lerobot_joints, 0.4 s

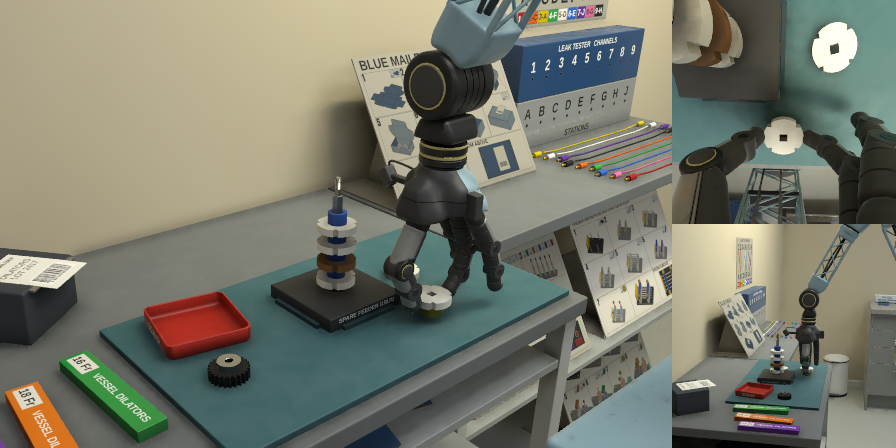R joints 16 21 13 132 -9 28 94, 526 -36 50, 0 0 -100, -1 -100 0, 48, tips 0 -37 175, 30 96 176, 0 34 178, -30 94 177. Torso joints 502. Camera -60 639 505, 70 -60 -38, -65 -76 2
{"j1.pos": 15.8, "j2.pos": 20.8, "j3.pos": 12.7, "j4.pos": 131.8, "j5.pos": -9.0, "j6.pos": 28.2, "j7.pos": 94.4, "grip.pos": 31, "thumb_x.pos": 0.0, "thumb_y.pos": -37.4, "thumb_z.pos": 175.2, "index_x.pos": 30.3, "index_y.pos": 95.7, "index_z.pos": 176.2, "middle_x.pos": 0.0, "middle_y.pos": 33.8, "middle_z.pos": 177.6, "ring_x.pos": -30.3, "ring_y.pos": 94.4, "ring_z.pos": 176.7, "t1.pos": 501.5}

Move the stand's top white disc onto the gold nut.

{"j1.pos": 15.4, "j2.pos": 21.5, "j3.pos": 12.2, "j4.pos": 132.1, "j5.pos": -9.4, "j6.pos": 27.1, "j7.pos": 94.8, "grip.pos": 26, "thumb_x.pos": 0.0, "thumb_y.pos": -38.5, "thumb_z.pos": 175.2, "index_x.pos": 30.3, "index_y.pos": 96.1, "index_z.pos": 176.1, "middle_x.pos": 0.0, "middle_y.pos": 32.7, "middle_z.pos": 177.6, "ring_x.pos": -30.3, "ring_y.pos": 94.3, "ring_z.pos": 176.7, "t1.pos": 501.5}
